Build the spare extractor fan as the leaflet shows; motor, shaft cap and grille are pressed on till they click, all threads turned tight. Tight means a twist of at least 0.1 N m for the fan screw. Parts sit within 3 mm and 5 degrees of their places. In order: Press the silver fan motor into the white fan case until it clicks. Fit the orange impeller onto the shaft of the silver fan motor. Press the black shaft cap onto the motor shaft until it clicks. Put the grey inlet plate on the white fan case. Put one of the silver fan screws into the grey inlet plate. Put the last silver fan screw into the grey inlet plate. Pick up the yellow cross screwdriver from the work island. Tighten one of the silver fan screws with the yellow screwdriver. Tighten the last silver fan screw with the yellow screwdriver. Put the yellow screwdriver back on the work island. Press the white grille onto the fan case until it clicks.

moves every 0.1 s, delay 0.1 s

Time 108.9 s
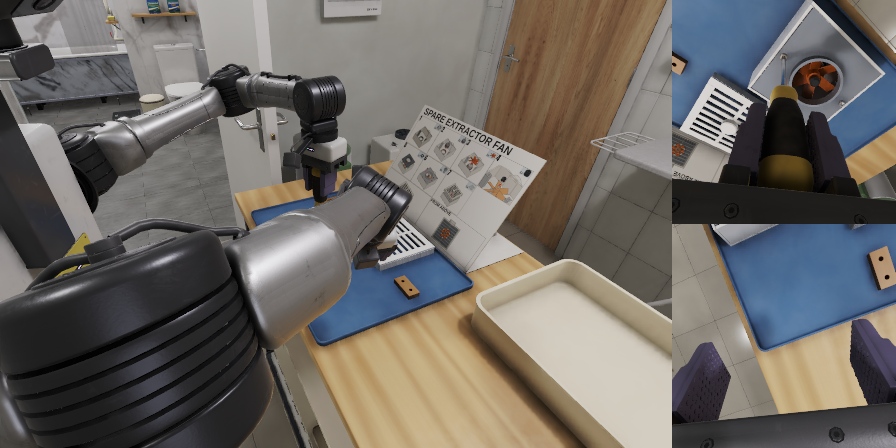C535 R507601371488586549597500523094e478538278 L493594416499600499424500565029e440562477

L500500500500499500500
hold
hold
hold
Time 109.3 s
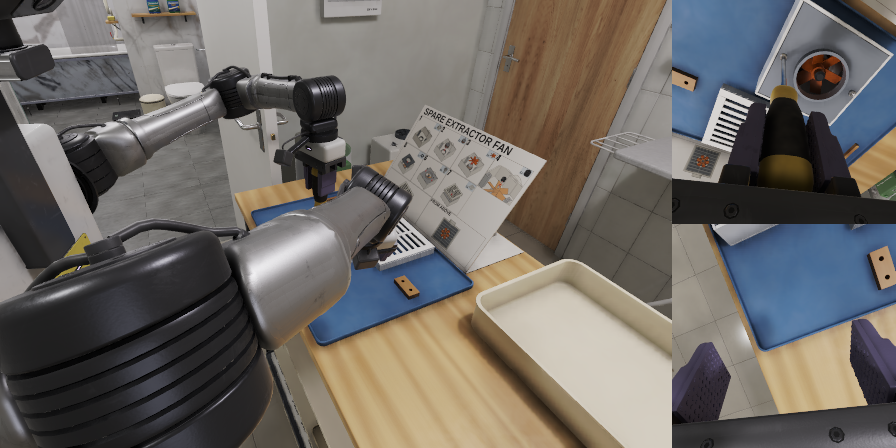C535 R507601371488586549597500523094e478538278 L493594416499600499432500574029e440563477

hold
L499502499501506499500
L498503498501511499500
L499504499501514499500
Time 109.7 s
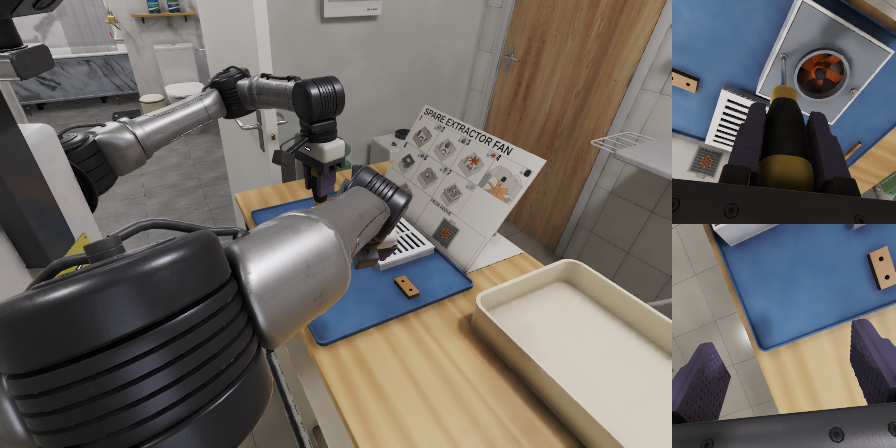C535 R507601371488586549597500523094e478538278 L493594416500600500437500577029e440563477

L499504500500515500500
L499504500500515500500
L499504500500515500500e499501501
L499504499500511500500e499500501
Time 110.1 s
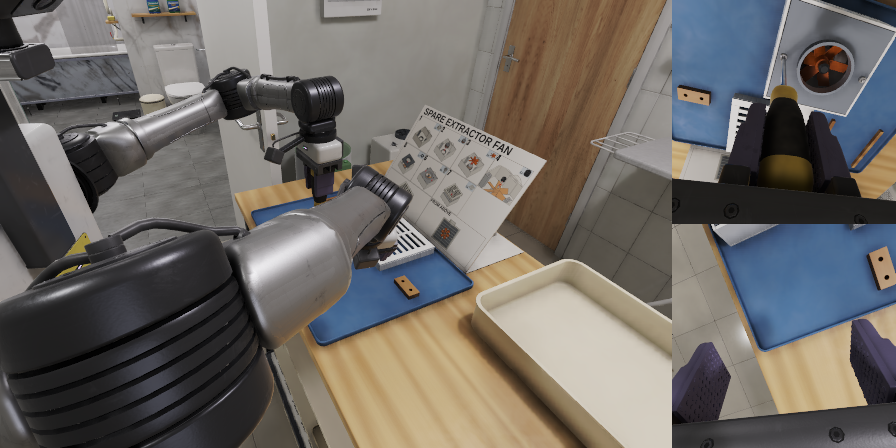C535 R507601371488586549597500523094e478538278 L493594416500600500452500588029e440563477

hold
hold
hold
L500503500500499500500
L500501500500495500500
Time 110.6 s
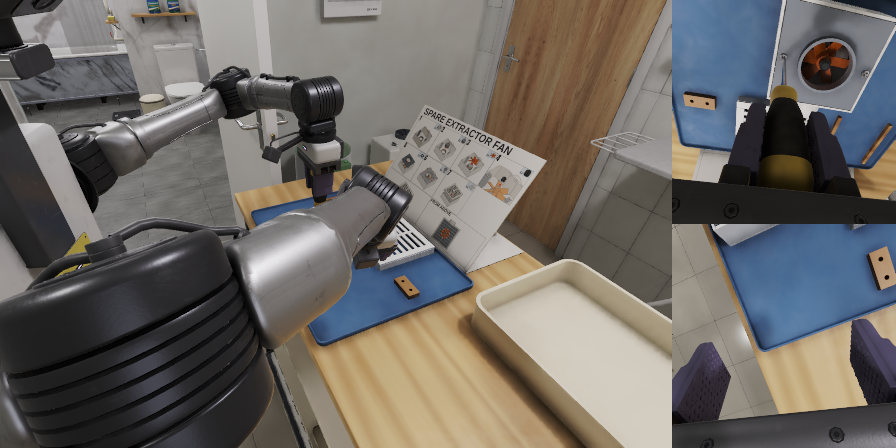C535 R507601371488586549597500523094e478538278 L492594416500600500457500590029e440563477

L500498500500494500500
L499494500500493500500
L496487503500485500500
L493484507500474500500
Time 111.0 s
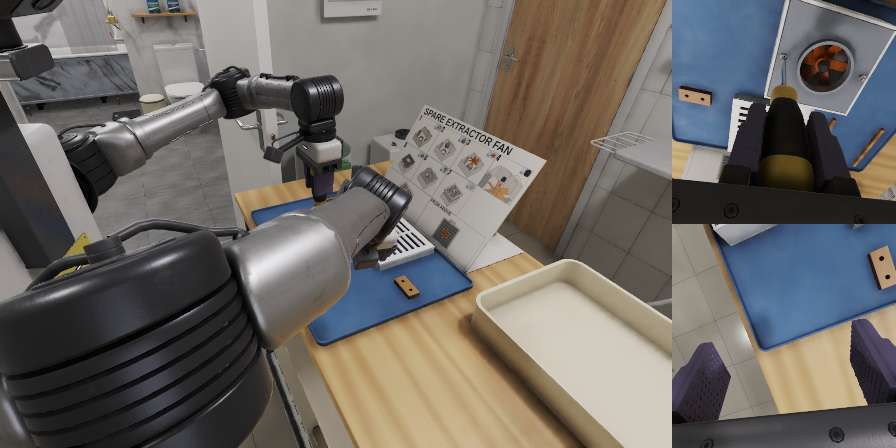C535 R507601371488586549597500523094e478538278 L492593416500600500450500586029e440562477

L490487512500461500500e487491508
L487493514500452500500e483492511
L486496515500448500500e482496512
L485497515500447500500e482496511
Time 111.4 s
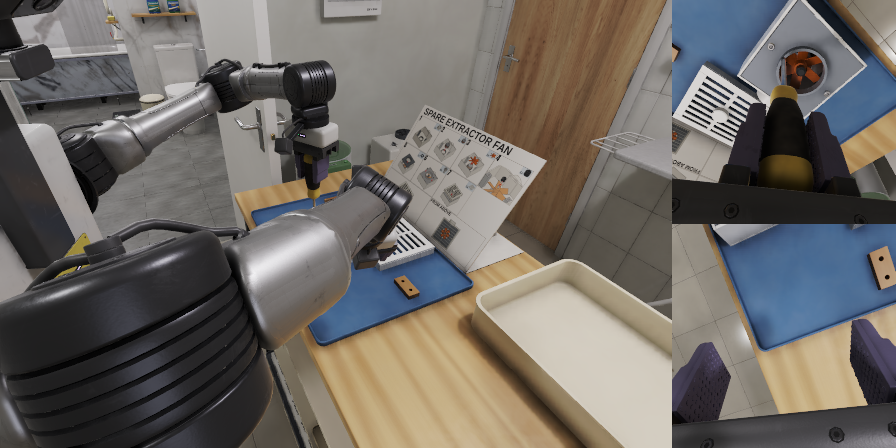C535 R507601371488586549597500523094e478538278 L488588420500600500413500550029e435559480

L486497515500447500500e482497511
L486497514500447500500e482496510
L486497514500447501500
L485497515500447501500
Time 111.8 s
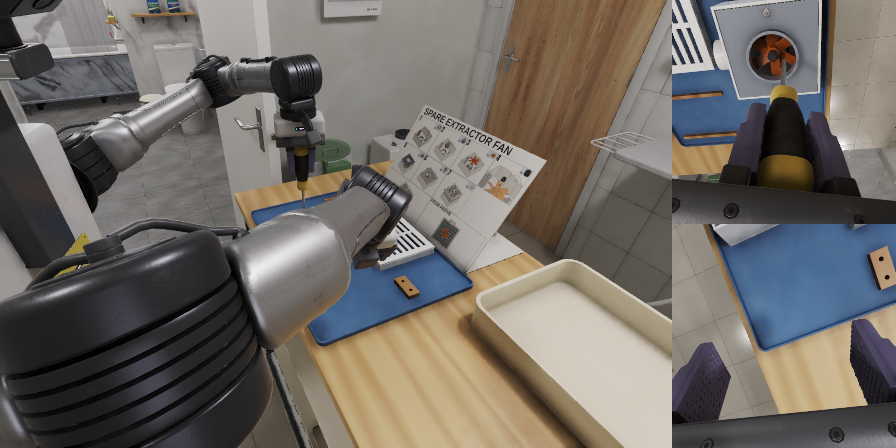C535 R507601371488586549597500523094e478538278 L482587426500600500403500476029e428558485

L486497515499447500500
L486497515500448500500
L486497515500448500500e480499509
L486497515500447500500e480498508
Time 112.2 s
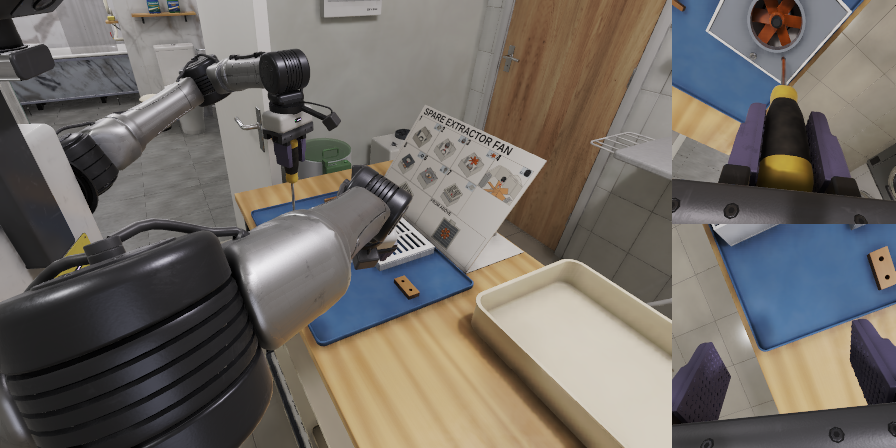C535 R507601371488586549597500523094e478538278 L476586432500600500447500415029e420558489

L486497515500447500500e480500508
L486498514500450500500e482502507
L491504509500466500500e487502505
L496509504500484500500e493503503
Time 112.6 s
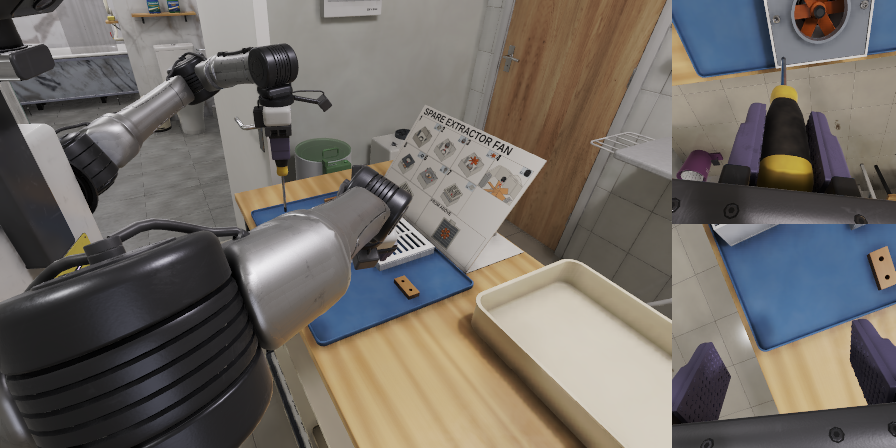C535 R507601371488586549597500523094e478538278 L470585439500600500520500402029e412558492

L499507501e498503501
hold
L500500500500500500500
hold
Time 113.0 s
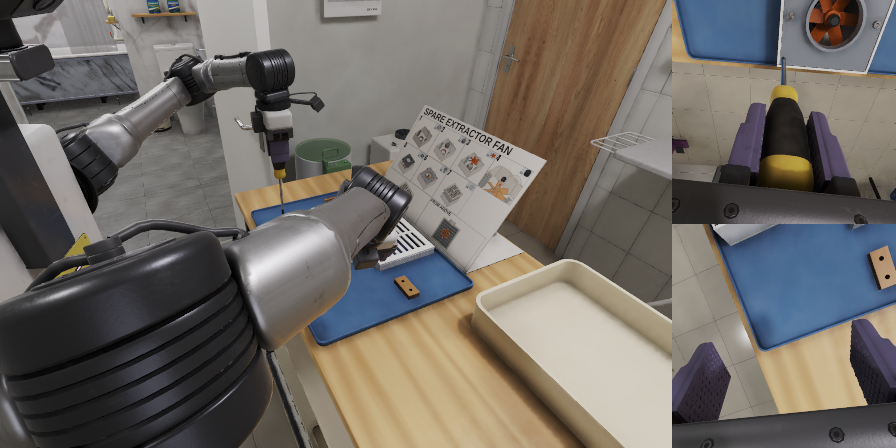C535 R507601371488586549597500523094e478538278 L469587440500600500533500406029e410559493

L502500500
L510501503
L519502507500500499500
L524503509
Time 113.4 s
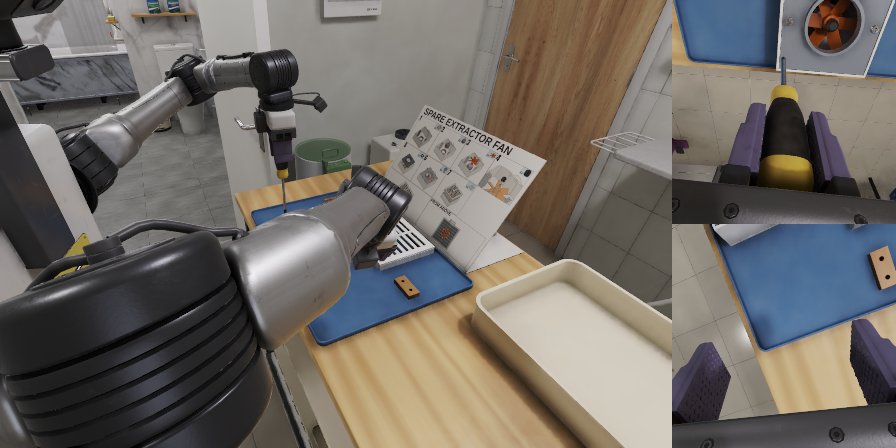C535 R507601371488586549597500523094e478538278 L472588441500600500534500406029e411559493

L523504508501500498500
L515506505
L506508502
L501509501
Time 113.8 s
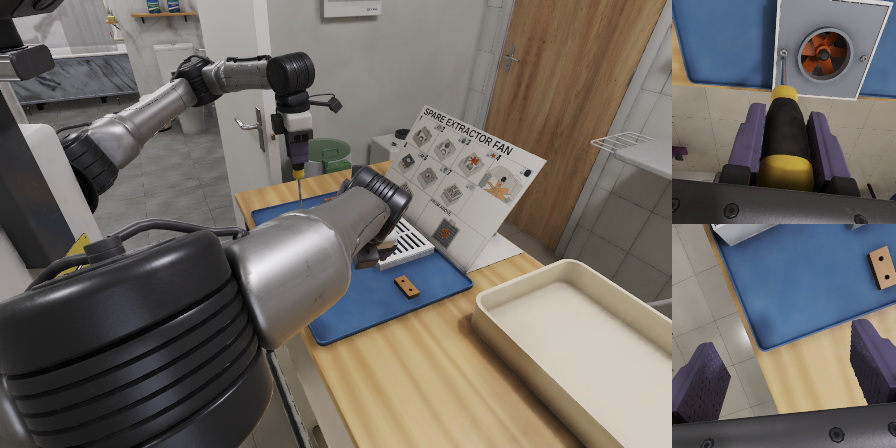C535 R507601371488586549597500523094e477538278 L480590443502600501534500406029e415559491

L500509500
L500507500
L500505500
hold
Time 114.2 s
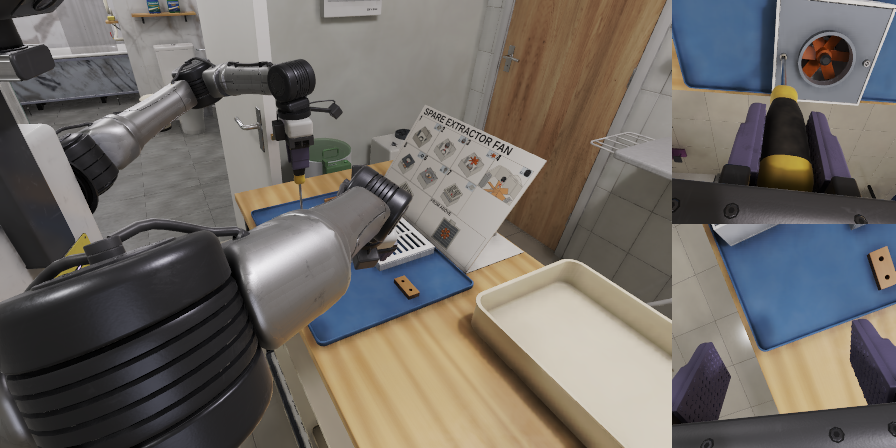C535 R507601371488586549597500523094e477538278 L480593443502600501534500406029e414561492

hold
L500503500500524500500
L500504500501548500500e499502501
L500504500501559500500e499502501
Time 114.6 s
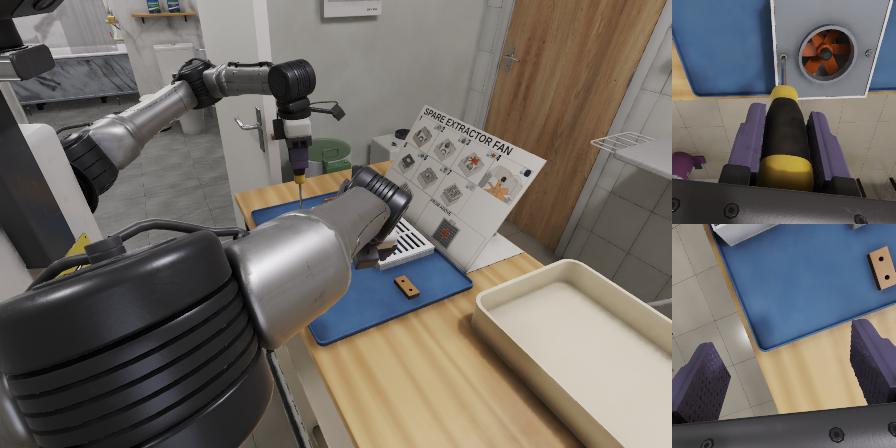C535 R507601371488586549597500523094e478538278 L480593443502600500512500401029e415561492

L500504500500560500500e499503501
L500503500500560500500e499504501
L499503499500560500500
L499503499500560500500
